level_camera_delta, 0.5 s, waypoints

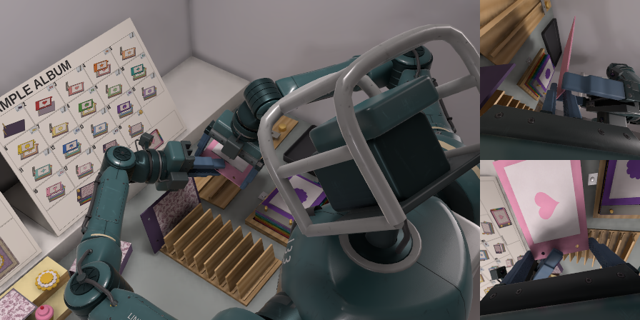R -34 873 862, -38 92 7, 82 37 -44, 104. L -46 875 863, 89 34 32, 38 -92 -8, 13. Base. Camera 1037, 0 70 71, 100 0 0

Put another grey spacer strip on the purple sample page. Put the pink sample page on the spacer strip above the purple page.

R500500500500500500492 L471490489501501501501 B500500500
